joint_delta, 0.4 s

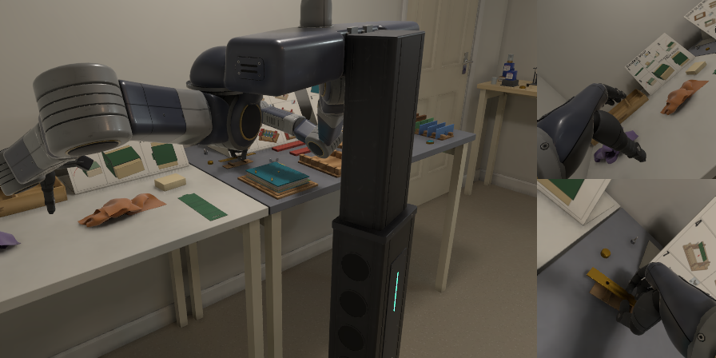R joints 45 48 -43 56 28 -57 4, 636 -423 18, 1 -1 -100, 97 -23 1, 5, tips 18 32 106, 18 60 108, 6 44 68, -10 40 60, -21 40 54. L joints 96 103 -114 100 14 30 72, 472 362 223, 47 -28 -84, -72 43 -55, 96, tips 15 12 123, 21 -106 124, 4 -106 125, -13 -107 122, -28 -104 102. Torso joints 634. Base. Camera -441 761 583, 57 -73 -38, -79 -61 -2

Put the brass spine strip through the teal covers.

R504500500506508495487495t500502498i501495498m500500498r500501498l500501499 Lt500500500 B500500500
